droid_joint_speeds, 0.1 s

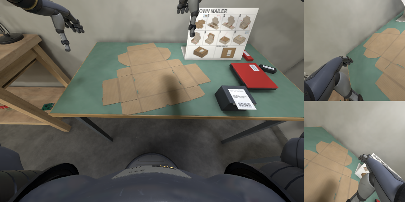R joints 118 38 -85 99 81 -84 57, 565 -123 1125, 10 3 -99, 99 10 10, 96, tips 15 -36 106, 21 130 107, 4 130 108, -13 131 105, -31 125 83. L joints 92 58 -56 103 71 -94 39, 558 303 1081, 7 0 -100, -100 0 -7, 96, tips 15 23 117, 21 -113 120, 4 -113 121, -13 -114 118, -28 -108 100. Torso joints 573. Base. Head 0 55. Camera 123 -1 1273, 57 0 -82, 0 -100 0

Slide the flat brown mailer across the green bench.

[-0.29, 0.16, -0.20, -0.15, -0.26, 0.73, -0.40, 0.00, 0.000, 0.000, 0.000, 0.000, 0.000, 0.000, 0.000, 0.000, 0.000, 0.000, 0.000, 0.000, 0.000, 0.000, 0.000, -0.35, -0.05, -0.14, 0.07, -0.43, 0.51, 0.16, 0.00, 0.000, -0.014, 0.008, 0.000, 0.023, 0.008, 0.000, 0.024, 0.004, 0.000, 0.013, 0.004, 0.000, 0.000, 0.000, -0.001, 0.000, 0.000, 0.00, 0.00, 0.00]
